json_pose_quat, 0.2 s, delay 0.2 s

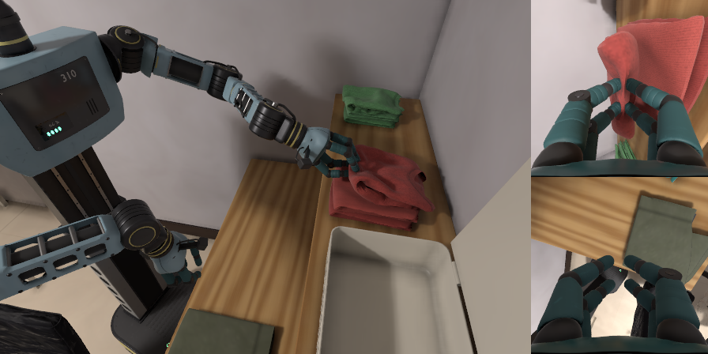R 459 -75 306, 8 24 -97, 52 -84 -16, 12, tips 19 -14 131, 19 14 131, -19 14 131, -19 -14 131. L 719 252 474, 88 23 -42, -40 -11 -91, 1, tips 19 14 129, 19 -3 131, -19 -2 131, -19 13 131. Base. Camera 816 -295 921, -39 63 -67, 87 49 -5
{"right": {"position": [0.459, -0.075, 0.306], "rotation": [0.105, -0.956, -0.263, -0.072], "gripper": 0.012, "thumb": [0.019, -0.014, 0.131], "index": [0.019, 0.014, 0.131], "middle": [-0.019, 0.014, 0.131], "ring": [-0.019, -0.014, 0.131]}, "left": {"position": [0.719, 0.252, 0.474], "rotation": [0.428, -0.667, 0.514, -0.329], "gripper": 0.001, "thumb": [0.019, 0.014, 0.129], "index": [0.019, -0.003, 0.131], "middle": [-0.019, -0.002, 0.131], "ring": [-0.019, 0.013, 0.131]}, "base": [0.000, 0.000, 0.000]}

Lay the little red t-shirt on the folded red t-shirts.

{"right": {"gripper": 0.011}, "left": {"position": [0.709, 0.249, 0.455], "rotation": [0.403, -0.682, 0.526, -0.309], "gripper": 0.000, "thumb": [0.019, -0.009, 0.117], "index": [0.019, 0.032, 0.102], "middle": [-0.019, 0.035, 0.100], "ring": [-0.019, -0.025, 0.105]}}
